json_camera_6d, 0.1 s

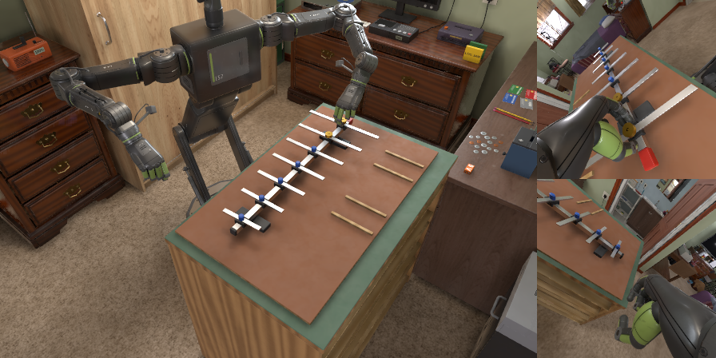R -345 -6 1326, 2 71 70, 76 45 -48, 15, tips 18 26 107, 17 68 107, 6 43 74, -10 40 66, -21 39 60. L 288 -229 1628, 5 72 70, 63 -56 53, 33, tips 15 -23 125, 24 -70 125, 6 -71 126, -10 -41 63, -22 -40 58. Base. Camera 1926, -3 -72 -70
{"right": {"position": [-0.345, -0.006, 1.326], "rotation": [0.655, -0.540, 0.528, 0.755, 0.447, -0.479], "gripper": 0.015, "thumb": [0.018, 0.026, 0.107], "index": [0.017, 0.068, 0.107], "middle": [0.006, 0.043, 0.074], "ring": [-0.010, 0.040, 0.066], "little": [-0.021, 0.039, 0.060]}, "left": {"position": [0.288, -0.229, 1.628], "rotation": [-0.773, -0.413, 0.482, 0.632, -0.563, 0.532], "gripper": 0.033, "thumb": [0.015, -0.023, 0.125], "index": [0.024, -0.070, 0.125], "middle": [0.006, -0.071, 0.126], "ring": [-0.010, -0.041, 0.063], "little": [-0.022, -0.040, 0.058]}, "base": [0.000, 0.000, 0.000]}

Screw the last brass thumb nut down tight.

{"right": {"position": [-0.345, -0.007, 1.326], "rotation": [0.655, -0.541, 0.527, 0.755, 0.447, -0.479], "gripper": 0.015, "thumb": [0.017, 0.025, 0.107], "index": [0.017, 0.068, 0.107], "middle": [0.006, 0.043, 0.074], "ring": [-0.010, 0.040, 0.065], "little": [-0.021, 0.039, 0.060]}, "left": {"position": [0.286, -0.230, 1.627], "rotation": [-0.949, -0.185, 0.257, 0.313, -0.674, 0.669], "gripper": 0.033, "thumb": [0.014, -0.023, 0.125], "index": [0.024, -0.071, 0.125], "middle": [0.006, -0.071, 0.126], "ring": [-0.010, -0.041, 0.064], "little": [-0.022, -0.040, 0.058]}, "base": [0.000, 0.000, 0.000]}
